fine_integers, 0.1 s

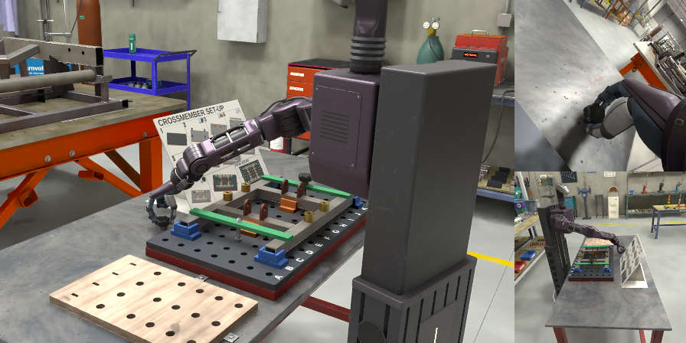R 584 117 8, 0 0 -100, 86 51 0, 34, tips 12 14 104, 20 61 105, 5 60 106, -8 33 56, -18 33 50. Base. Camera -581 863 588, 70 -65 -31, -67 -74 3
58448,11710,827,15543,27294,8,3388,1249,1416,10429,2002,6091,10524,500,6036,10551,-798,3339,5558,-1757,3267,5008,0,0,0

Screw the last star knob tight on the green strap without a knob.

58428,11732,1161,15541,27295,8,1653,1449,3816,9829,1902,5091,10324,500,5236,10251,-798,3339,5258,-1757,3267,4808,0,-7,0
